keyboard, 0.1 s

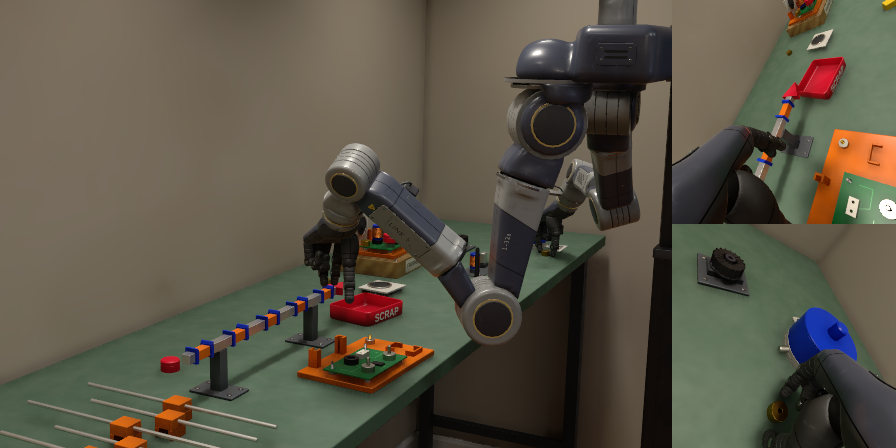R 543 518 2354, 0 100 0, -37 0 93, 23, tips 15 20 125, 15 73 125, 6 44 74, -10 41 66, -22 39 60. L 7 396 1502, 0 100 0, 29 0 -96, 96, tips 15 11 124, 24 -104 125, 6 -105 125, -10 -40 66, -22 -39 60. Base. Camera 533, 0 19 98, 100 -1 0

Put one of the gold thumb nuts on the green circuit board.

R> x1 thumb 0 3 0 index 0 -2 0
